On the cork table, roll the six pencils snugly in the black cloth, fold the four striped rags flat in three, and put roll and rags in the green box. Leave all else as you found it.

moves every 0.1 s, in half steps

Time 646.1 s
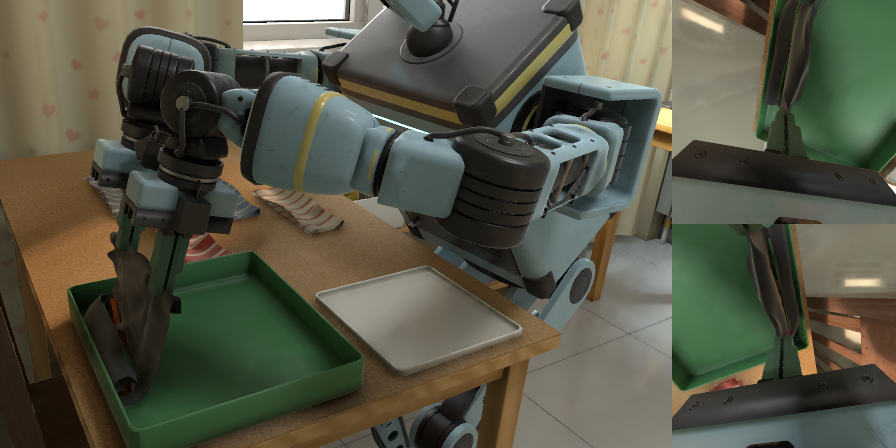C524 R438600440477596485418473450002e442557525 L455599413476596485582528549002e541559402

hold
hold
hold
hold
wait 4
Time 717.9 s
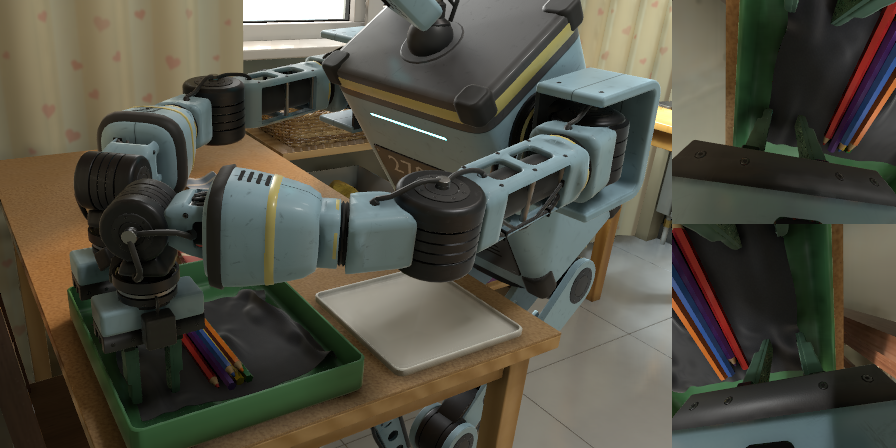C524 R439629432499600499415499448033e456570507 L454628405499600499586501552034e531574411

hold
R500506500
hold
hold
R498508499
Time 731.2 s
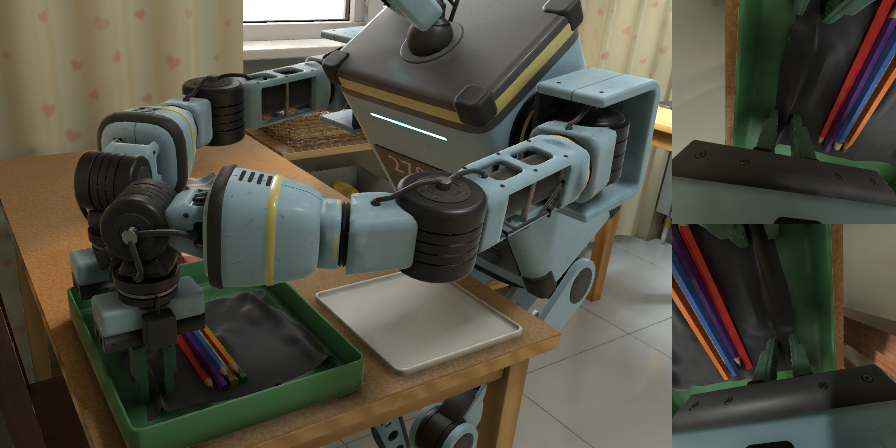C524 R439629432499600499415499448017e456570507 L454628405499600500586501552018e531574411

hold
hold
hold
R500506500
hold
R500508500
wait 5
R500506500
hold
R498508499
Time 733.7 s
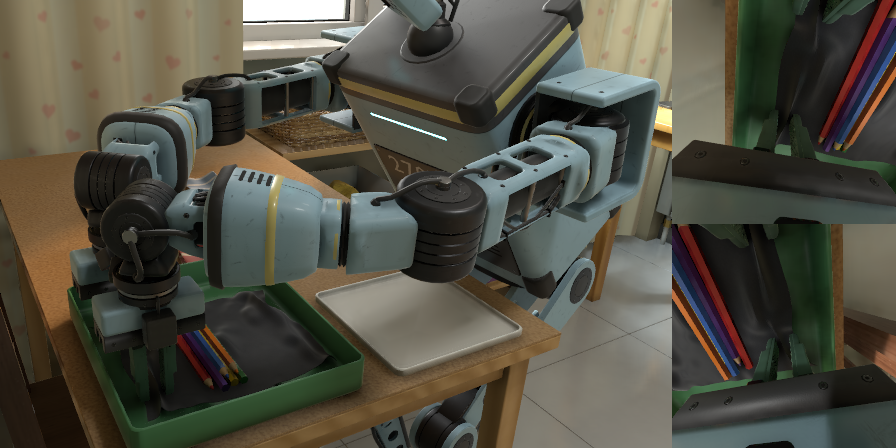C524 R439629432499600499414499448017e456570507 L454628405499600500586501552018e531574411

R500506500500500500496 L500508500501500498496
hold
R498508499
hold
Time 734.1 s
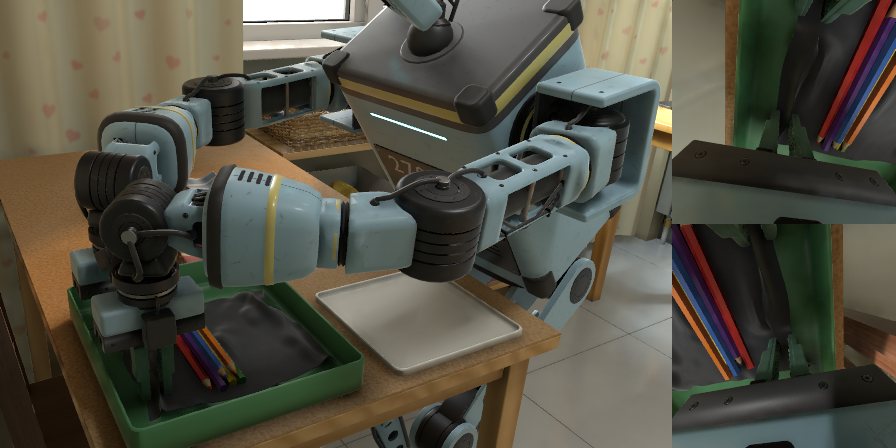C524 R439629432499600499415499448013e456570507 L454628405499600500586501552014e531574411

hold
hold
hold
R498506499
hold
hold
R500508500
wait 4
R498506499
hold
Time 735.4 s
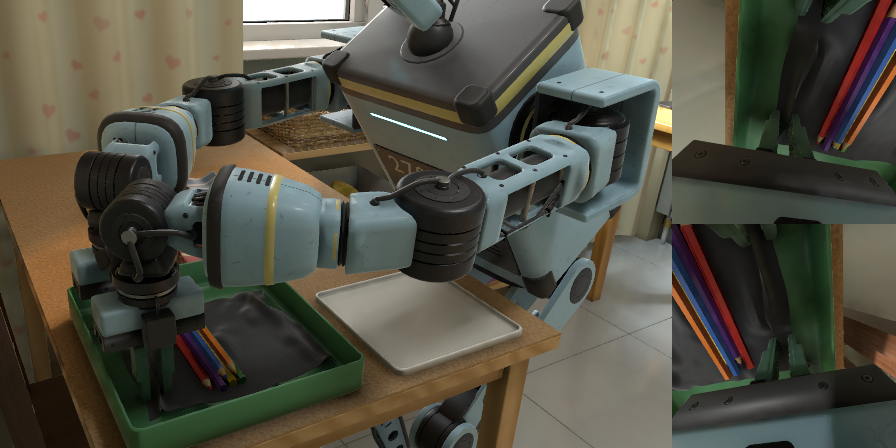C524 R439629432499600499415499448013e456570507 L454628405499600500586501552014e531574411

hold
R500508500
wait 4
R500506500
hold
hold
R498508499
hold
hold
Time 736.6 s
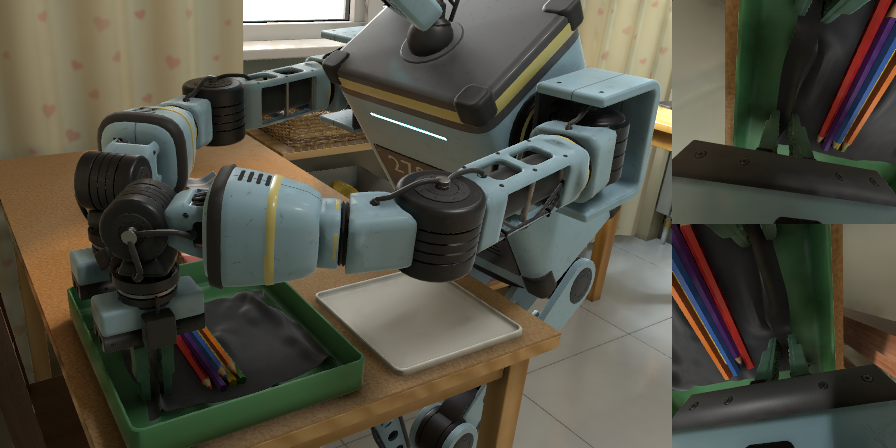C524 R439629432499600499415499448013e456570507 L454628405499600500586501552014e531574411

R500506500
hold
hold
R500508500
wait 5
R498506499
hold
R500508500
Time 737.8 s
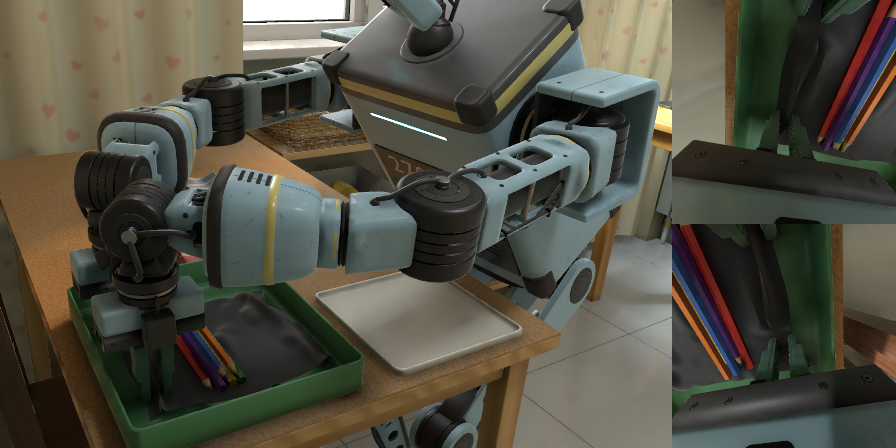C524 R439629432499600499415499448013e456570507 L454628405499600500586501552014e531574411

hold
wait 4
R498506499
hold
hold
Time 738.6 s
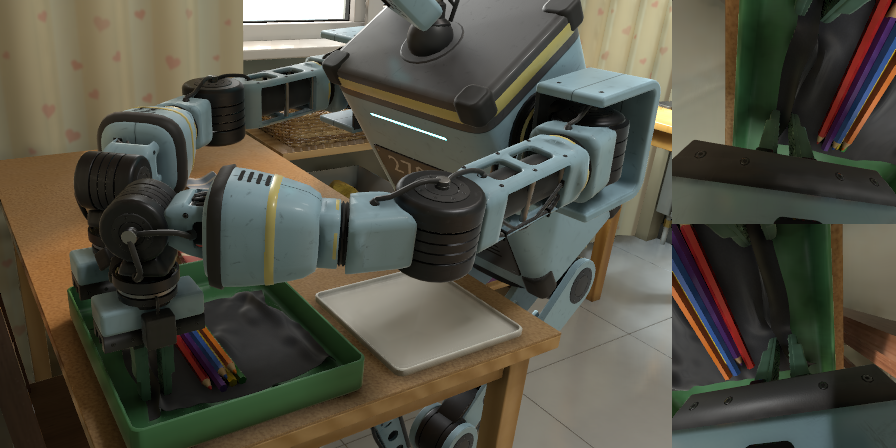C524 R439629432499600499415499448013e456570507 L454628405499600500586501552014e531574411

R500508500
R500508500500500500493 L501508498500500500493
R500508500501500498493 L501508498500500500493
hold
R500506500500500500495
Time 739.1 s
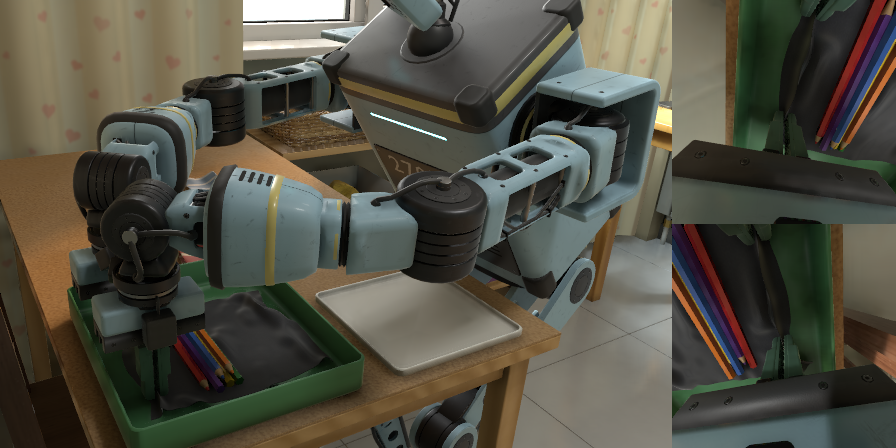C524 R439629432500600499415499448004e456570507 L454628405499600500586501552005e531574411

hold
hold
R500508500
hold
hold
hold
hold
hold
R500506500
hold
hold
R500508500
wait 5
R498506499
hold
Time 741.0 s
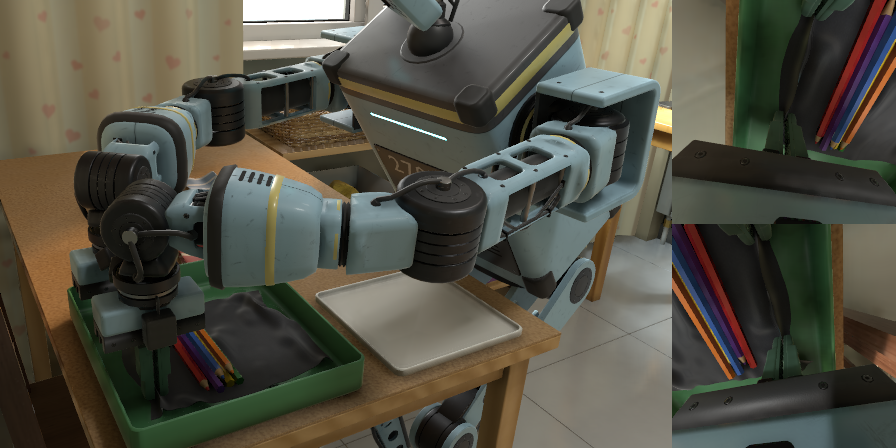C524 R439629432499600499415499448002e456570508 L454628405499600500586501552005e531574411

R500508500
hold
hold
hold
R500506500
hold
hold
R500508500
hold
hold
hold
hold
hold
R500506500
hold
hold
R500508500
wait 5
R500506500
hold
hold
R498508499
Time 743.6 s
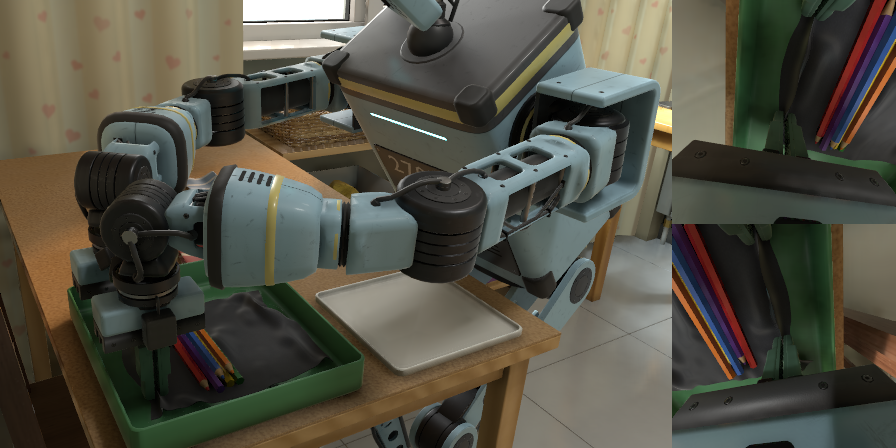C524 R439629432499600499415499448002e456570508 L454628405499600500586501552005e531574411

hold
hold
R500506500
hold
R500508500
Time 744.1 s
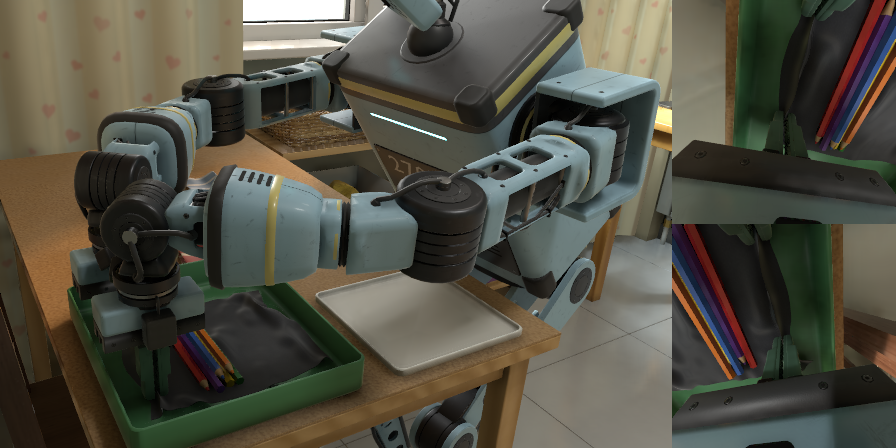C524 R439629432499600499415499448002e456570508 L454628405499600500586501552005e531574411

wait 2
R498502499501500498500 L500504500501500498500
R498496499 L502498501502500496500
R498490499501500498500 L502490501501500498495
R500484500 L500484500
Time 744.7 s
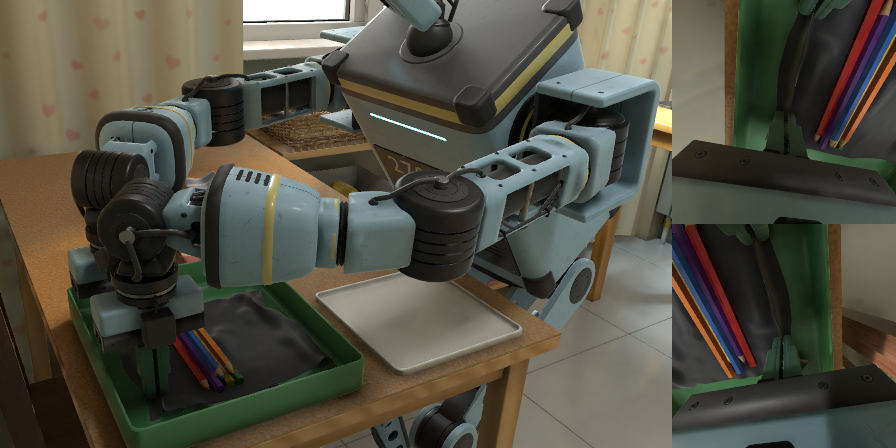C524 R439628432500600499415500448002e456570507 L454628405500600500586499552004e531573411

R504482502499500502500 L502480501
R505480502498500504500 L505478504497500503500
R507478503498500505500 L508476506496500505500
R508476506495500507500 L511476505497500507500
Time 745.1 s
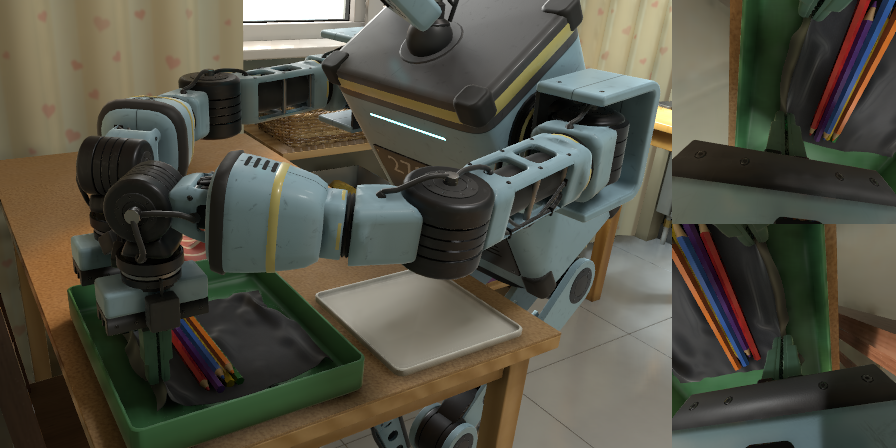C524 R440623432498600498415497448002e454568509 L455623406498600498586503551002e533572409

R510478507495500507500 L513478506496500509500
R512482507494500508500 L514480508494500508500
R516484509495500511500 L516484509494500508500
R517486512495500511500 L518486510493500510500
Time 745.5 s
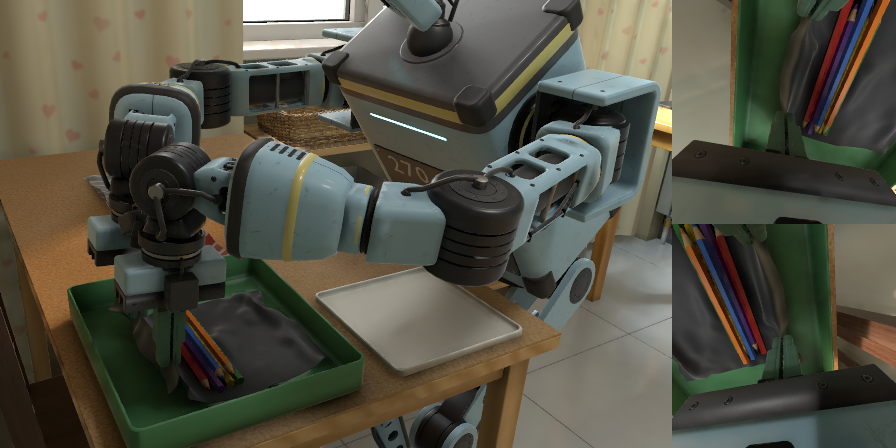C524 R442620433492600495415490448002e449565514 L458618407492600495585509551002e539571403

R519488512493500510500 L521488511494500513500
R521490511493500512500 L522490514494500513500
R523492512493500512500e485486520 L524492515493500512500
R524496515492500514500e487484520 L524496515492500514500e534496478
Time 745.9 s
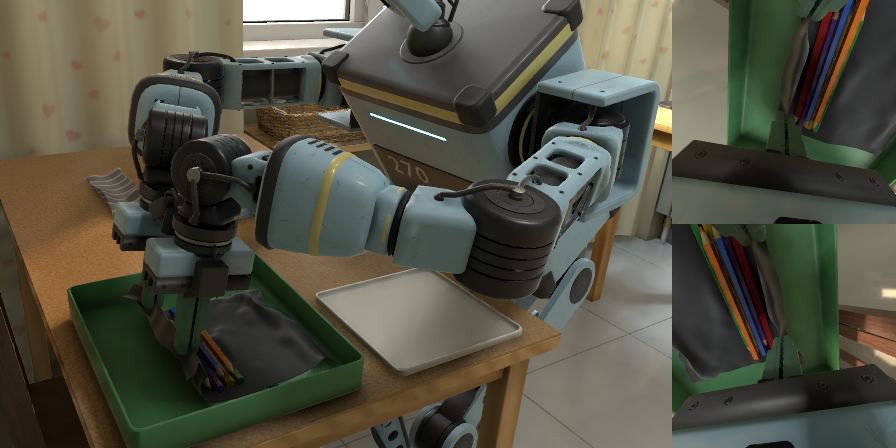C524 R447617436482598489417479449002e446562519 L463616410482598489584521550002e547571398

R522500514489500515500 L525500513491500516500
R521502511488500517500 L522502514490500518500
R520506513490502518500 L522508514490500518500
R519508511490502518500 L521508511490500518500
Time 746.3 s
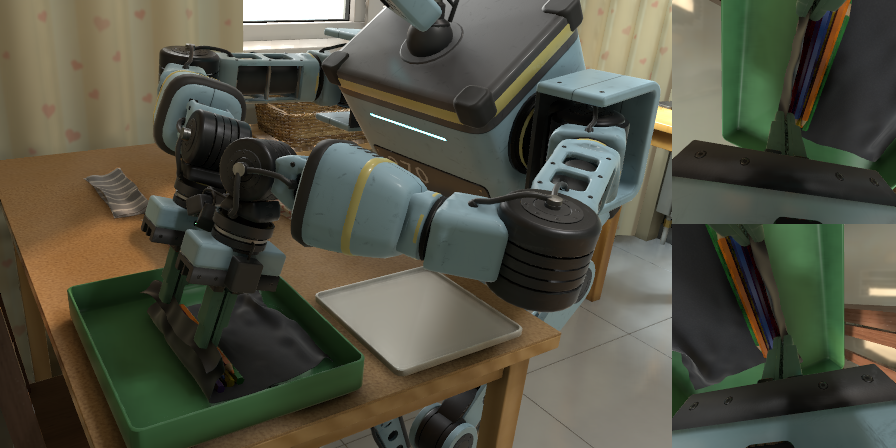C524 R452618439470594481420465452002e443561523 L468616413470594482580535548002e555572394

R516508509491500516500 L518510508489500515500
R514510508491500516500 L514512508489500515500
R510510507492500514500 L510512507492500514500
R509512504493500512500 L508512506493500512500
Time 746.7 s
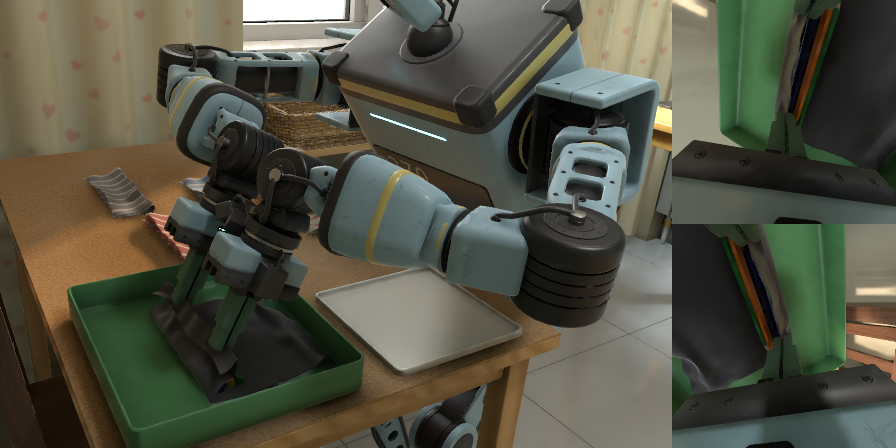C524 R455619441459588475425452455002e443561524 L471618415459588475575548545002e560574391

R507510503493500512500 L507510503493500512500
R507510503493500510500 L507512505493500510500
R505508502496500509500e501498498 L505510504496500509500
R502506501497500507500e504492495 L504506502497500507500
